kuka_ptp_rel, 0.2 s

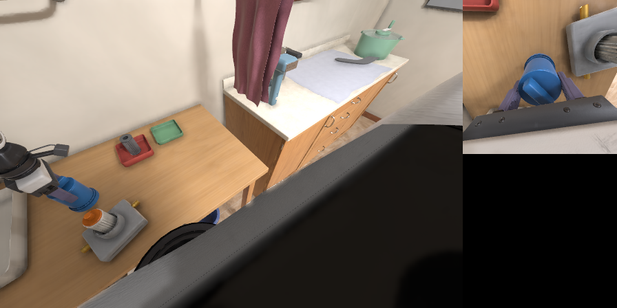R joints -84 101 86 99 79 92 -124, 669 283 123, 0 0 -100, -95 -32 0, 69. Torso joints 617. Base. Camera 234 -39 562, 53 -32 -79, -52 -85 0

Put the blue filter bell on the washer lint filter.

PTP_REL {A1 -1.63, A2 3.66, A3 -4.42, A4 0.56, A5 -4.41, A6 3.35, A7 -5.86}
GRIP(59.3)
